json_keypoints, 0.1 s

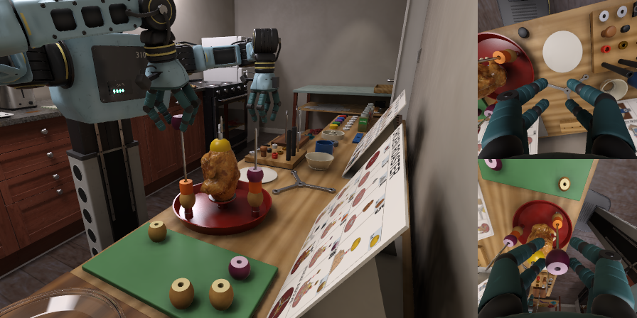R 376 -70 1066, -7 20 -98, -94 -34 0, 36, tips 18 -26 131, 19 26 131, -19 25 132, -19 -25 132. L 397 267 1021, 0 0 -100, 7 100 0, 27, tips 18 21 131, 19 -22 131, -19 -21 131, -19 21 131. Base. Camera 856 -477 1197, -57 75 -34, 80 60 -2
{"right": {"points": [383.9, -93.9, 1183.2, 401.8, -60.8, 1065.9, 349.5, -79.6, 1065.8], "thumb": [18.5, -25.9, 131.1], "index": [18.6, 25.9, 131.4], "middle": [-18.6, 25.2, 131.9], "ring": [-18.6, -25.4, 131.8]}, "left": {"points": [397.0, 267.2, 1141.1, 398.8, 290.5, 1021.1, 395.4, 243.9, 1021.1], "thumb": [18.3, 21.2, 131.1], "index": [18.6, -21.7, 131.5], "middle": [-18.6, -21.0, 131.3], "ring": [-18.6, 21.0, 131.1]}, "base": [0.0, 0.0, 0.000]}

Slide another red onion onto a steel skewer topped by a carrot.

{"right": {"points": [384.0, -95.0, 1163.8, 401.8, -62.0, 1046.5, 349.8, -80.7, 1046.3], "thumb": [18.4, -25.7, 131.1], "index": [18.6, 25.0, 131.4], "middle": [-18.6, 20.5, 130.8], "ring": [-18.6, -20.7, 130.8]}, "left": {"points": [397.1, 267.1, 1141.1, 398.8, 290.1, 1021.1, 395.4, 243.8, 1021.2], "thumb": [18.3, 20.8, 131.5], "index": [18.6, -21.0, 131.7], "middle": [-18.6, -21.0, 131.5], "ring": [-18.6, 20.8, 131.1]}}
